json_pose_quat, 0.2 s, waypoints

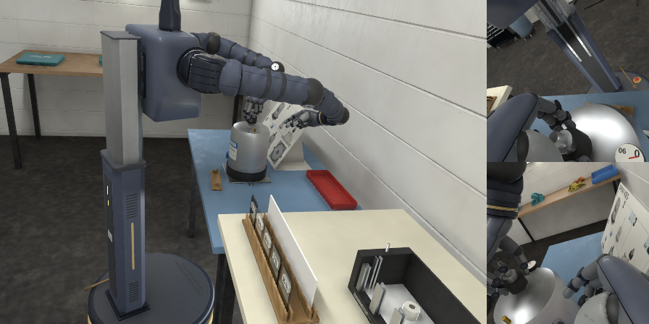R 553 -81 992, -73 46 -50, 54 84 0, 16, tips 15 25 124, 16 68 126, 6 44 74, -10 40 66, -21 39 60. L 458 38 988, 0 0 -100, 97 26 0, 35, tips 23 -22 124, 23 -73 125, 5 -71 125, -10 -43 56, -22 -42 51. Base. Camera -510 -1206 1502, 55 72 -42, 82 -56 10
{"right": {"position": [0.553, -0.081, 0.992], "rotation": [0.478, -0.243, -0.833, -0.139], "gripper": 0.016, "thumb": [0.015, 0.025, 0.124], "index": [0.016, 0.068, 0.126], "middle": [0.006, 0.044, 0.074], "ring": [-0.010, 0.040, 0.066], "little": [-0.021, 0.039, 0.060]}, "left": {"position": [0.458, 0.038, 0.988], "rotation": [0.001, 0.609, 0.793, 0.001], "gripper": 0.035, "thumb": [0.023, -0.022, 0.124], "index": [0.023, -0.073, 0.125], "middle": [0.005, -0.071, 0.125], "ring": [-0.010, -0.043, 0.056], "little": [-0.022, -0.042, 0.051]}, "base": [0.000, 0.000, 0.000]}

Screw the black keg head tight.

{"right": {"gripper": 0.015, "index": [0.016, 0.067, 0.125], "little": [-0.021, 0.039, 0.059]}, "left": {"position": [0.457, 0.038, 1.004], "rotation": [0.001, 0.612, 0.791, 0.001], "gripper": 0.040, "thumb": [0.021, -0.019, 0.124], "index": [0.023, -0.076, 0.125], "middle": [0.005, -0.074, 0.125]}}
